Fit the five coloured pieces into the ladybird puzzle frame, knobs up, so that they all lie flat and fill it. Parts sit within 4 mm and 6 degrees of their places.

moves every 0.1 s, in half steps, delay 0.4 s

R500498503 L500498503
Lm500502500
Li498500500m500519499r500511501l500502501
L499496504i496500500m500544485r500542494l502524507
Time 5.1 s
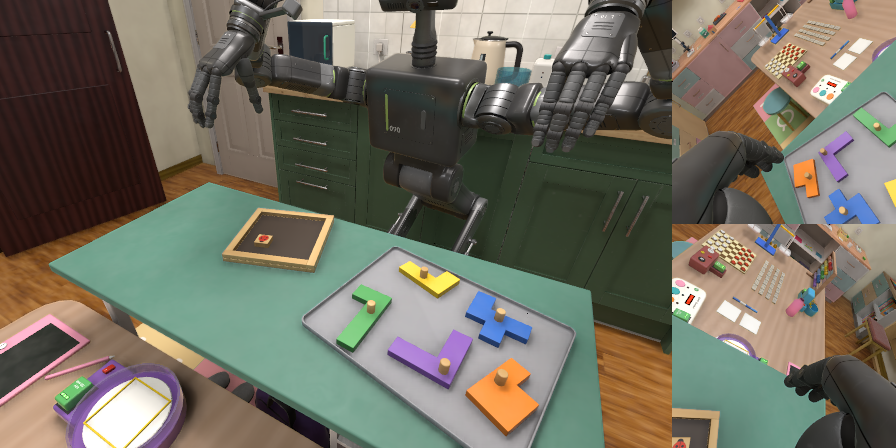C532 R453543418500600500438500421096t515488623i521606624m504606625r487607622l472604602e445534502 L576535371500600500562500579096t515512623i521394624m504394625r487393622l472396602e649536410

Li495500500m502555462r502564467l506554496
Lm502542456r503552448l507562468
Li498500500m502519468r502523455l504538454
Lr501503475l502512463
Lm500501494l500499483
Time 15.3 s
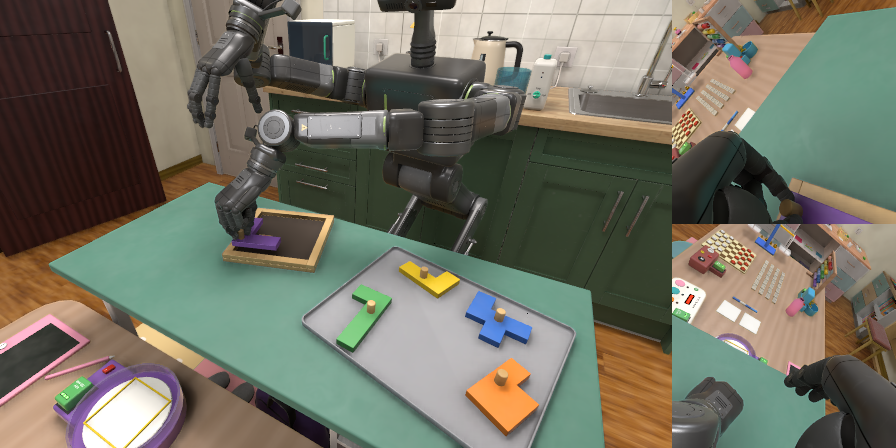C532 R452543418500600500438500421096t515488623i521606624m504606625r487607622l472604602e445534502 L451600404500600499579501561001t515465624i516441625m506456568r490460560l480462556e550546409

L503502502498500503500
L504502501
L504502501499500502500
L503506502
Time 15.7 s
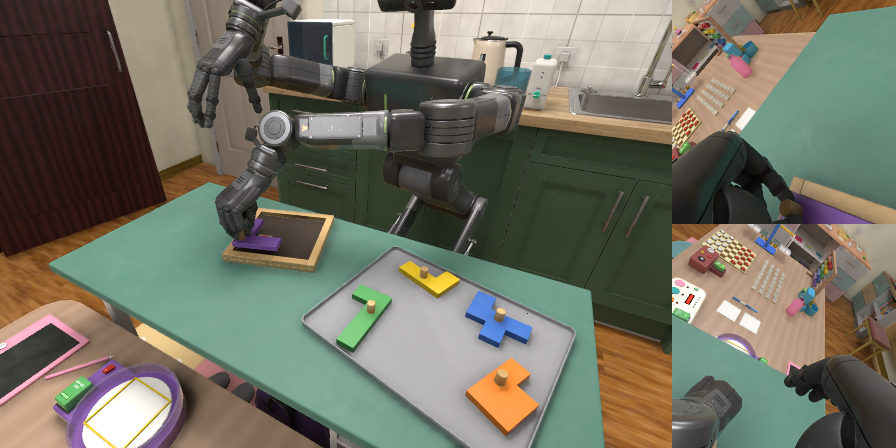C532 R452543418500600500438500421096t515488623i521606624m504606625r487607622l472604602e445534502 L451600403500600499579501561001t515465624i516441625m506456568r490460560l480462556e550546409

L502510501
L500512500
L501512498
L502510501
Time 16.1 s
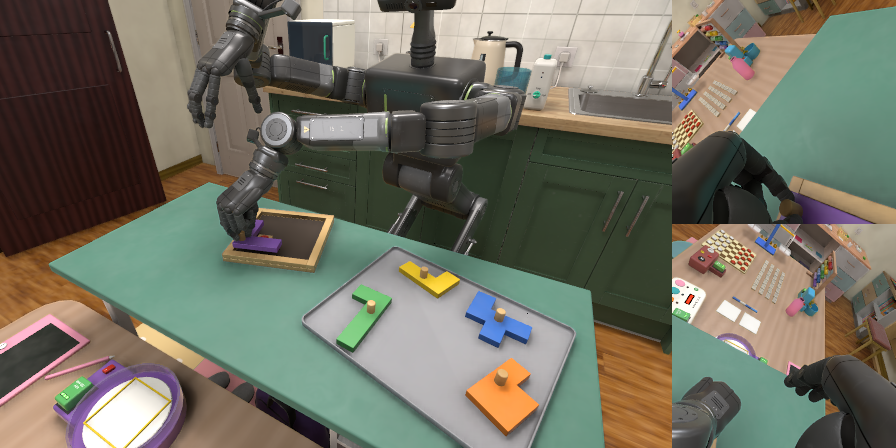C532 R452543418500600500438500421096t515488623i521606624m504606625r487607622l472604602e445534502 L452601403499600498579502561001t515465624i516441625m506456568r490460560l480462556e551547409

L502506501
L502502501
hold
hold
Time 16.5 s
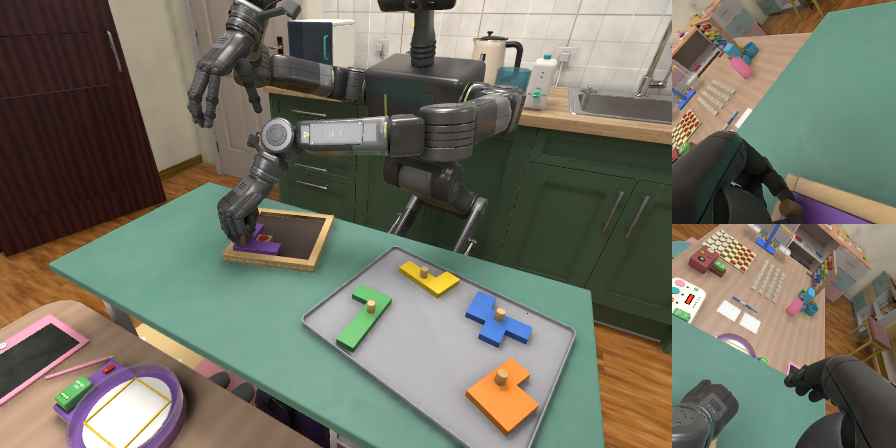C532 R452543418500600500438500421096t515488623i521606624m504606625r487607622l472604602e445534502 L451604403499600498579502561001t515465624i516441625m506456568r490460560l480462556e551548409

L504500501t501494498i501506498l500500501
Lt500501500i500501500l500500501
Li500499500l501500500
L503496500t500502500i500498500l501500500
L503482500t500502500i500498500
L508464496t500503500i500497500
L529446482499498502500t500508500i499492500m500500502r500500502l500500501
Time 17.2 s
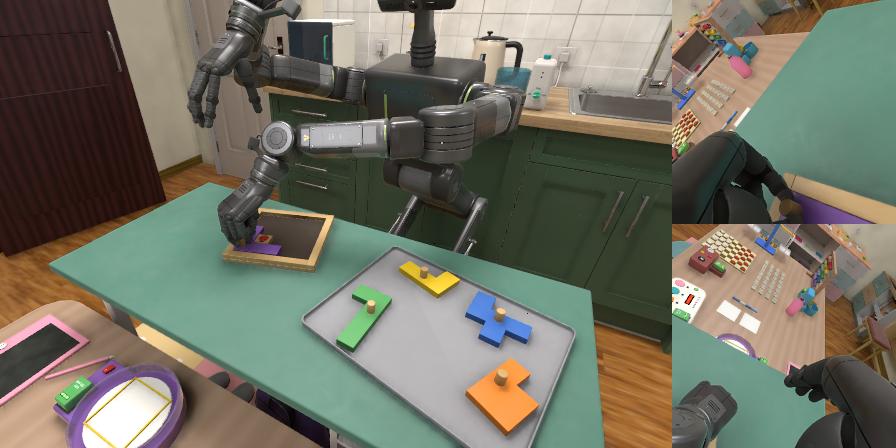C532 R452543418500600500438500421096t515488623i521606624m504606625r487607622l472604602e445534502 L451605403498600498579503561003t515466624i516440626m506456568r490460560l479462557e551549409

L556442465500496500500i499493500m500501503r500499503e549464470
L581454446500492500500m500501504r500500504e571470459
L592470438501490498500m500501503r500499503l500499501e582480458
L599484433501488498500m500500502r500500502e588488460
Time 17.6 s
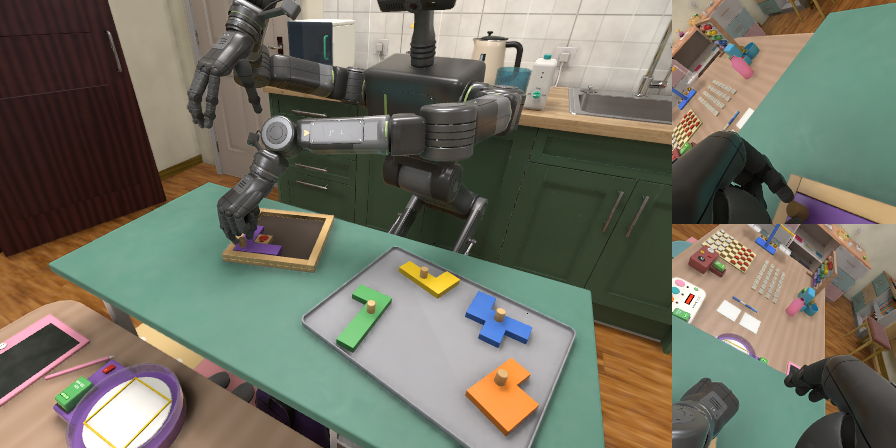C532 R452543418500600500438500421096t515488623i521606624m504606625r487607622l472604602e445534502 L452601403499600498579502561007t515468624i516437626m506456568r490460560l480462556e551548408

L599490433503488500500m500500502r500500502
L598494435503488500500m500499502l500500501
L598494435501490498500r500500502l500500501
L598498435501490498500e587504480
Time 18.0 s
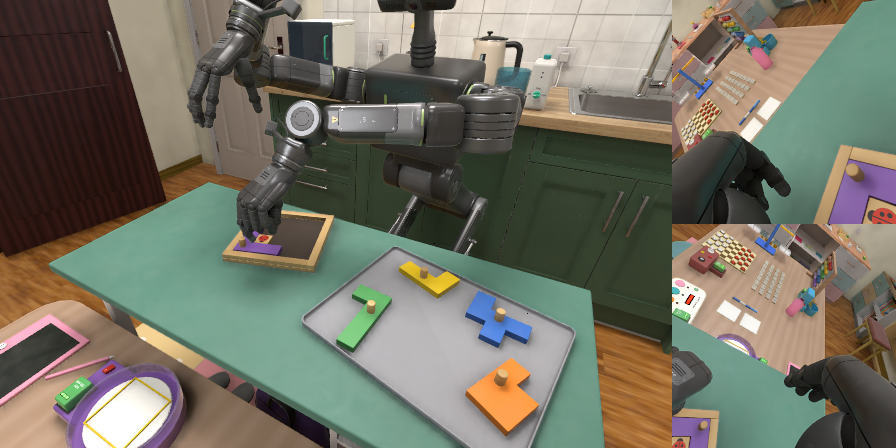C532 R452543418500600500438500421096t515488623i521606624m504606625r487607622l472604602e445534502 L467593392499600498576502565016t515475624i515431626m506458572r490459564l479462558e564542401

L599502433501490498500l500499501e588502485
L598506435501488498500e584506490
L596508436501488498500e579512494
L593518441501490498500e574516497
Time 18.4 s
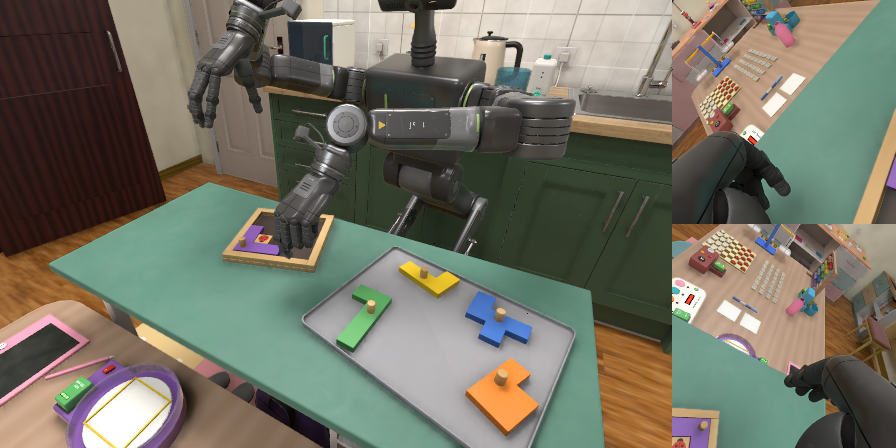C532 R452543418500600500438500421096t515488623i521606624m504606625r487607622l472604602e445534502 L487592379499600499570501571017t515475624i515430626m506457574r491460566l479462559e582542395

L582524448501492498500e564516500
L560530463500494500500
L533530478
L512518492
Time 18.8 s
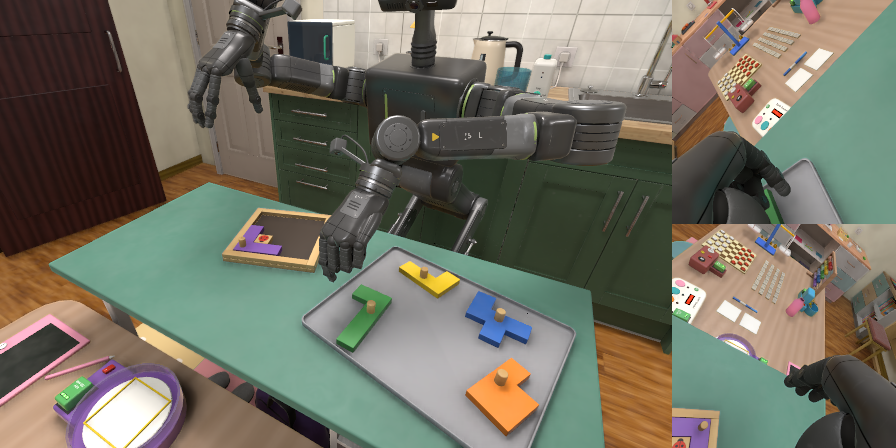C532 R453543418500600500438500421096t515488623i521606624m504606625r487607622l472604602e444534502 L506594366500600500565501576017t515475624i515430626m506457574r491460566l479461560e600543392

L504506498
hold
hold
hold
